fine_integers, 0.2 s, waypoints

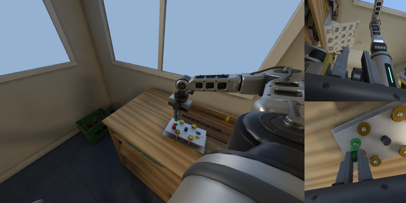R 325 -446 914, 0 0 -100, -99 -16 0, 10. L 302 102 1001, -32 -95 0, -1 0 100, 25. Base. Camera 105 -58 1327, 60 -54 -59, -67 -75 0
32526,-44605,91380,-23971,20299,-53,967,30205,10204,100109,15541,-2582,-2465,2475,0,0,0

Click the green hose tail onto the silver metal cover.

32384,-44613,89980,-23971,20297,-55,0,30193,10177,100119,15540,-2582,-2466,2475,-13,0,3
